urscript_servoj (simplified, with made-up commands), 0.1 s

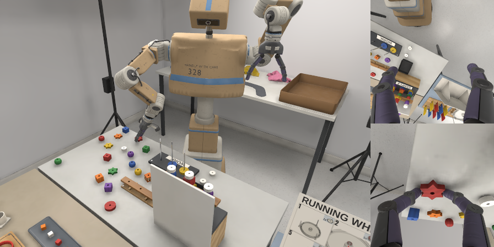R joints 81 21 -144 121 -69 -26 -156, 184 -375 816, -8 -43 -90, 98 -19 0, 40, tips 0 -28 146, 0 28 146. L joints 157 15 -136 87 -77 62 53, 376 250 1284, 3 0 -100, -1 100 0, 126, tips 0 75 146, 0 -74 147. Torso joints 576. Base. Camera 1410 29 1630, -87 -9 -49, -11 99 1
right: servoj([1.4170, 0.3738, -2.5089, 2.1066, -1.2036, -0.4588, -2.7290])
right: rq_move(174)
right: set_thumb([0.000, -0.028, 0.146])
right: set_index([0.000, 0.028, 0.146])
left: servoj([2.7363, 0.2563, -2.3760, 1.5190, -1.3446, 1.0775, 0.9266])
left: rq_move(0)
left: set_thumb([0.000, 0.075, 0.146])
left: set_index([0.000, -0.074, 0.147])
set_torso([0.576])
set_base([0.000, 0.000, 0.0000])

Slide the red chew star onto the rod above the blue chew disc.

right: rq_move(225)
right: set_thumb([0.000, -0.015, 0.143])
right: set_index([0.000, 0.009, 0.141])
set_base([0.000, 0.000, 0.0004])
